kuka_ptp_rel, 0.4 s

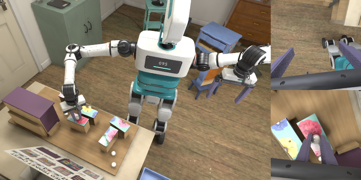R joints 53 78 -55 101 -98 90 159, 409 -452 138, 0 0 -100, 67 -74 0, 23. L joints 157 56 -119 103 -49 110 -135, 340 300 467, 0 0 -100, 0 -100 0, 128. Torso joints 397. Base. Camera 944 -82 1106, -65 -4 -75, -16 98 8

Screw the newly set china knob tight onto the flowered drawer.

R: PTP_REL {A1 -0.20, A2 0.04, A3 0.14, A4 0.14, A5 -0.02, A6 -0.04, A7 3.48}
R: GRIP(34.3)
L: PTP_REL {A1 0.09, A2 0.17, A3 -0.01, A4 0.11, A5 -0.02, A6 0.05, A7 0.00}
